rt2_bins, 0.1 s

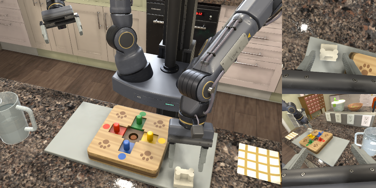R 289 -318 256, 71 62 -34, 63 -77 -10, 110. L 543 198 82, 33 6 -94, 19 -98 1, 67. Camera 970 233 662, -73 -28 -63, -35 94 -1

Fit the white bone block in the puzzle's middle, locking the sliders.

0 128 128 128 128 128 128 0 129 128 123 128 128 128 99
